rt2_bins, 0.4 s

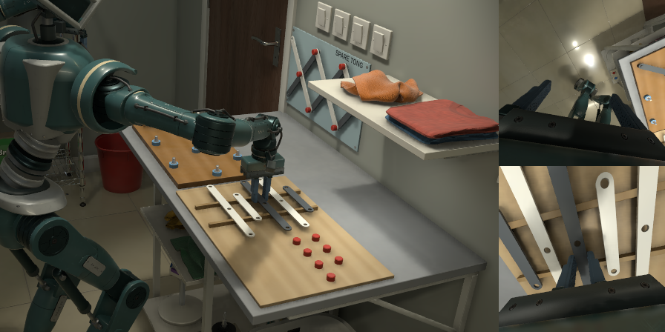R 362 -465 29, 0 1 -100, -91 42 0, 22. L 331 358 253, 0 0 -100, 42 -91 0, 110. Base. Camera -916 -1443 862, 71 57 -42, 65 -76 7

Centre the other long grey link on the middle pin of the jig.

0 129 131 145 128 128 131 255 128 128 128 128 128 128 0 128 128 128
